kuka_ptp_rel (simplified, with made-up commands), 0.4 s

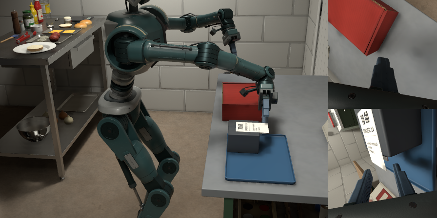R joints 91 12 -123 57 -114 108 44, 575 -296 95, -1 -88 -48, 0 48 -88, 38. L joints 63 62 -52 115 -89 77 -112, 456 197 175, 25 -45 -85, -25 82 -51, 0. Torso joints 413. Base. Camera 454 -1703 757, -17 90 -41, 99 16 -4

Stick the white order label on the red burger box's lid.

R: PTP_REL {A1 -0.92, A2 2.15, A3 -0.98, A4 0.17, A5 -1.04, A6 -1.90, A7 -0.02}
R: GRIP(34.2)
L: GRIP(0.5)
